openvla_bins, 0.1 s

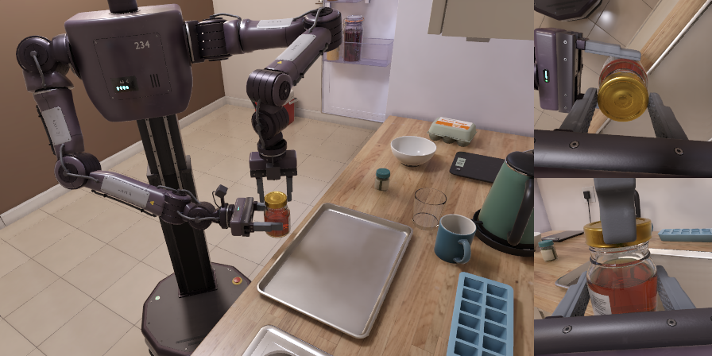R 32 102 961, 99 0 -11, -9 54 -84, 69. L 22 47 926, 7 84 53, 100 -5 -5, 58. Camera 684, -7 -84 -53

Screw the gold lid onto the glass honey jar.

128 128 128 128 128 128 136 128 128 129 126 114 119 112
